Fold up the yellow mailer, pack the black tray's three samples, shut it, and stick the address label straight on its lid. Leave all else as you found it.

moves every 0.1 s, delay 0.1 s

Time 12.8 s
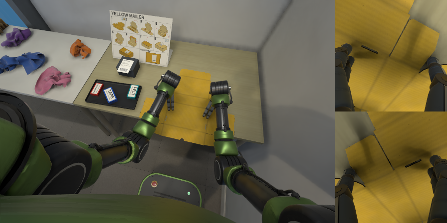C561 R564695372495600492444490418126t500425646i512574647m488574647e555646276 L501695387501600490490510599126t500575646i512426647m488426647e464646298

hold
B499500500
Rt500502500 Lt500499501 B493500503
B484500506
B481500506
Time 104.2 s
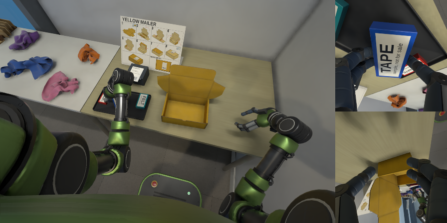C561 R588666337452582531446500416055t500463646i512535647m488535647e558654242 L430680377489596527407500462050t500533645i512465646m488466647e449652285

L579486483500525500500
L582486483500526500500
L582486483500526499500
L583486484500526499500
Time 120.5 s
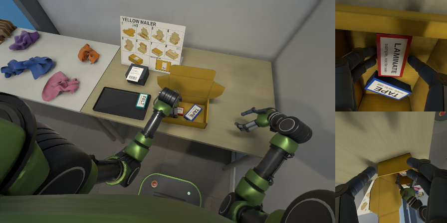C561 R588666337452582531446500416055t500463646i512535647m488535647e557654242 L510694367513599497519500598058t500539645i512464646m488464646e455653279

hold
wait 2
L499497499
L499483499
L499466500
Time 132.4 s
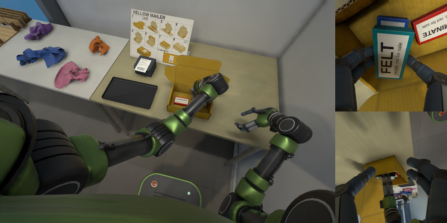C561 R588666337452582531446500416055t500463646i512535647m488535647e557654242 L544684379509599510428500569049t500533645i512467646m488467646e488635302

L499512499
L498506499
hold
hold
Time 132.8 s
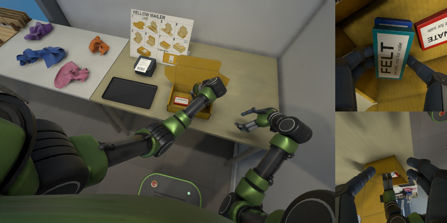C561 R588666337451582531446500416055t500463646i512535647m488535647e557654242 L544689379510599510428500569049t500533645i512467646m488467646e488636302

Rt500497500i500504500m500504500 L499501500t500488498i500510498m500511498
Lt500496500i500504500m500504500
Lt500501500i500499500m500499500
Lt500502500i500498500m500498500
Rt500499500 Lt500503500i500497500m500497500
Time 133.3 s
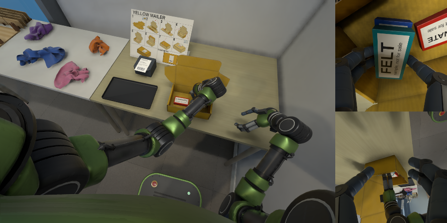C561 R588666337451582531446500416060t500461646i512538647m488538647e557654242 L544689379510599510428500569051t500534645i512466646m488466647e488636302

Lt500504500i500496500m500496500
Lt500506500i500495500m500495500
hold
Li500498500
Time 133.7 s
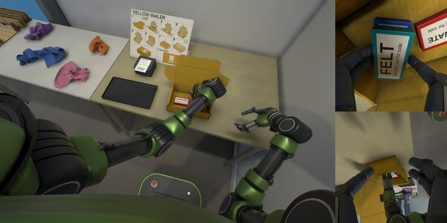C561 R588666337451582531446500416061t500460646i512539647m488539647e557654242 L544689379510599510428500569061t500539645i512461646m488461647e488636302

hold
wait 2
R497498501501500499500 L499496499
R488490509504500494500 L499483499
R477481520508501488500 L499467499
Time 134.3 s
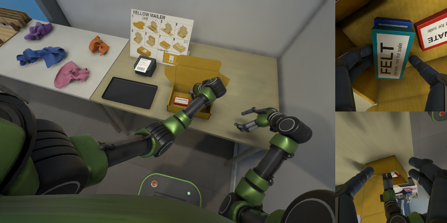C561 R588666337452582531446500416061t500460646i512539647m488539647e557654242 L544689379510599510428500569064t500541645i512460646m488460647e488636302

R465471531512501482500 L498453498
R456464538516502478500 L495448496
R451461542518502476500 L483455486500501500500
R450459543519502475500 L471467477499504498500
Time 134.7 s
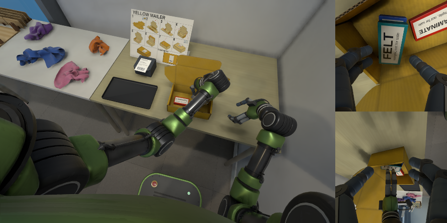C561 R578658347468585542447520418062t500460646i512539647m488539647e555654240 L543675378510599511428500569064t500541645i512460646m488460647e488635302

R449458544519501475500 L457483477499512494500
R449458545519501474500 L448493485500520490500
R448458545519501474500 L442500494500527486500
R448459545520501474500 L441503499501530484500
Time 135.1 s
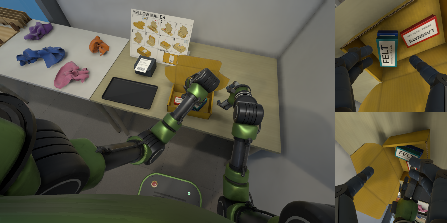C561 R564645362492581558455549425062t500460646i512539647m488539647e554654242 L531670373518598508438505578064t500541645i512460646m488460647e478642297

R450460546520501475500 L442504502501532483500
R452463546519501476500 L443504502502532483500
R459471548517501478500 L445504503502531483500
R467480551515501480500 L449503503502529484500
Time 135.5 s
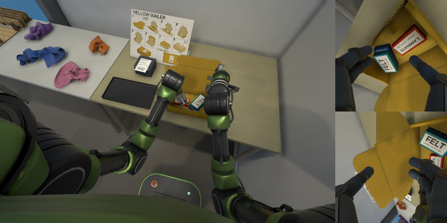C561 R550633377513567573471573438062t500460646i512539647m488539647e552653251 L514671373536593499469513594064t500541645i512460646m488460647e462650289

R476489552513501482500 L463502502502521489500
R482495549511500485500
R488498535508500490500 L492499500501505497500
hold
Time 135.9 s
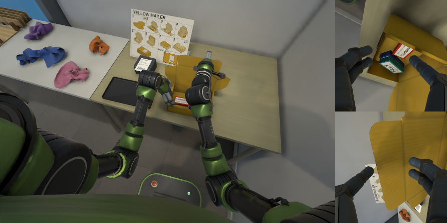C561 R543629393526553581486585449062t500460646i512539647m488539647e548651262 L503672374546589491492514599064t500541645i512460646m488460647e454651285

hold
R500499501
hold
L500500499
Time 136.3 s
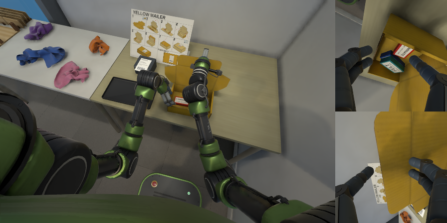C561 R541629396527550582488587451062t500460646i512539647m488539647e546650265 L503672374546588491493514599064t500541645i512460646m488460647e454652285

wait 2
R501499498
R502499498
hold
R501499499
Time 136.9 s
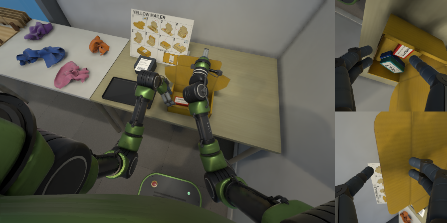C561 R542629396527550582488587452062t500460646i512539647m488539647e546650265 L503672374546588491493514599064t500541645i512460646m488460647e454652285

hold
hold
R500510501502500499500 L499505499
R501520503504500499500 L499511498
R501524503510500497500 L499514498
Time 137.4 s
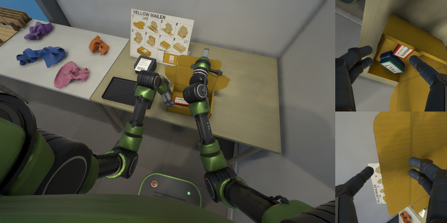C561 R542632397527549583488587453062t500460646i512539647m488539647e547650264 L503673374546588491493514599064t500541645i512460646m488460647e453652284

R501520501516500496500 L499513499
R500515498521500495500 L500509499
R498511496523500494500
R497509494524499494500 Lt500502501
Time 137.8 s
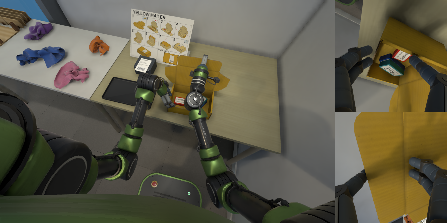C561 R543636398530534589491594467063t500459646i512539647m488539647e547651261 L503676374546588492493513599064t500540645i512460646m488460647e453652283

R496509493525499494500
R496510491525499494500t500501500i500499500m500500501
R495511489526499493500t500506499i500497499m500497500 Lt500502501
R494513485526499493500t500511499i500494499m500495500
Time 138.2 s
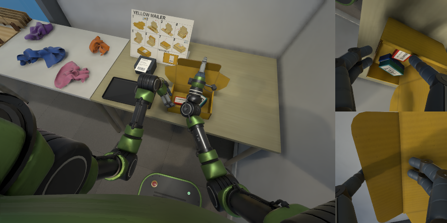C561 R542638396531509595497600491066t500454646i512538647m488536646e548652259 L503676375546588493493512599063t500540645i512460646m488460647e453652284

R493516482525499493500t500516498i500491499m500493499 Lt500503501
R493521479522499494500t500514499i500493500m500495500
R493526478516499496500t500511499i500498500m500499500
R494529480506499498500t500503501i500508501m500509501 Lt500504501
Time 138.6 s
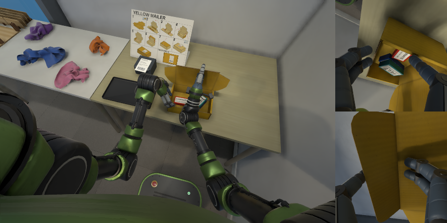C561 R540642390530483594504598517054t500459645i512530646m488530646e548651260 L503676375546588493493512599064t500540645i512460646m488460647e453652284

R495529483496500501500
R496527488487501503500
R498525493481501504500 Lt500505501
R500522498477501505500t500504500
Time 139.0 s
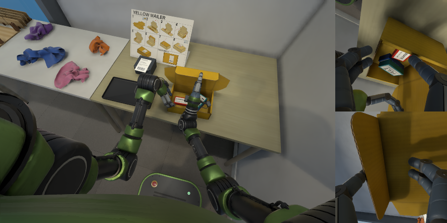C561 R539650385530486594503599514064t500457646i512538647m488538646e548652257 L503676375546588493493512599063t500540646i512460646m488460647e453652283

R501521503475500506500t500506500 Lt500505500
R503521510475500506500t500507499 Lt500505500
R504520515476500506500t500508499
R503515514482500504500t500509499 Lt500506500
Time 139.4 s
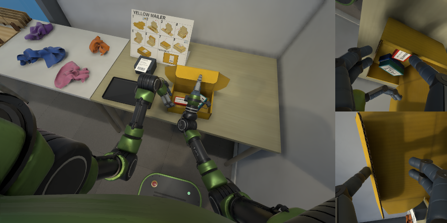C561 R539657387530512595497599489065t500456646i512539647m488539646e550653252 L503676375546588493493512599064t500541645i512460646m488460647e453652284

Lt500506501
R501505504t500508500
Rt500508500
hold
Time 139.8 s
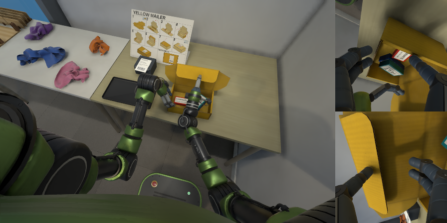C561 R540660389529523593495597478063t500459645i512539647m488539646e549653253 L503676374546588493493512599064t500541646i512460646m488460647e453652284

hold
hold
Lt500507500
R500498495498500501500t500509500i500492500m500492500 L499500500t500494500i500508500m500508500
R497488484494500502500t500503500i500498500m500498500 L498488502498500499500t500489500i500512500m500512500
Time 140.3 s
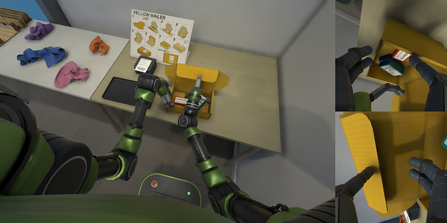C561 R540660389529523593495597477061t500461646i512539647m488539646e549653253 L503676374546588493493512599064t500541646i512460646m488460647e453652284

R495476475490500503500t500510498i500493499m500493499 L493480508499500497500t500495500i500503500m500503500
R494463469487500504500t500519495i500487497m500487497 L485476517501500494500t500494499i500503500m500503500
R500463466484499508500t500516496i500489498m500489498 L478480525503500491500t500489498i500508499m500508499
R513476465483497515500t500508499i500493499m500493500 L473485531504500489500t500497500i500502500m500503500
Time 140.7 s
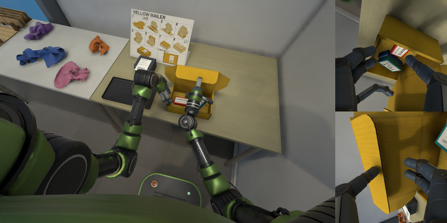C561 R538653382529534590491594467037t500474643i512528645m488528645e551654246 L500671377550587492493513599049t500533645i512467646m488467647e453651285

R526492464482495523500t500494503i500502502m500502502 L471488534505501488500t500499500i500501500
R535506463482494528500t500491504 L470490535505501488500t500502501i500501501m500501500
R539512463483493530500t500491503 L471490535506501489500m500501500
R539514466484493531500 L471490534506500489500i500502500
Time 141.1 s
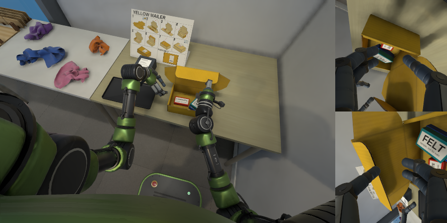C561 R546651371514556582473582449039t500471646i512527647m488527646e555654236 L492667388560580495496509599042t500530645i512471647m488471647e451650291

R540513471485494530500t500500499 L472490533505500489500
R542510481486495530500t500502499 L472491532505500489500
R545509492486495529500 L474491531505500489500
R552506507485494530500 L479491532505500490500
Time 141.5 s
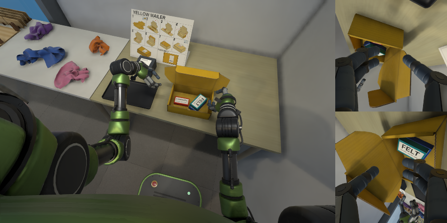C561 R559656362489569571453560435041t500470645i512528647m488528646e554654228 L483664398569572499497504600040t500529646i512472646m488472646e447648298

R559504520485493530500t500501500 L487490532504500490500
R565502530484493531500 L500490527503500493500
R568501534484493531500 L512491520
R562500537485493530500 L521491514
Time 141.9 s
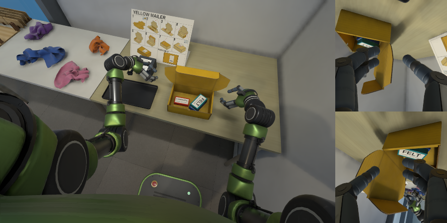C561 R576659368462572558442530424040t500471645i512528647m488528646e556654244 L480661408576565502497501600040t500529646i512472646m488472646e444645305

R551499538486494528500 L525492509501500499500
R524498536490496520500 L520494506
R498498532
R486498522
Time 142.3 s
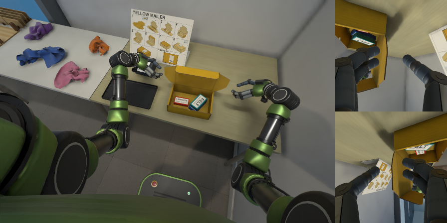C561 R589659379439565545442502418040t500471645i512528647m488528646e571648266 L486659411577564502497500600040t500529646i512472646m488472647e445643308

hold
hold
hold
R499500500
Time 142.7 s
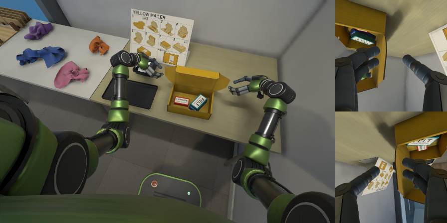C561 R586658384438565544443500418040t500471645i512528647m488528646e572646271 L487659411577564502497500600040t500529646i512472646m488472646e446643308

L500499499
R498499499t500503500i500496500m500497500 L501499498t500497500i500503500m500503500
R489499500500501501500t500505500i500495500m500495500 L509499495t500495500i500505500m500505500
R479500502500502501500i500495500 L520499490500499500500t500495500
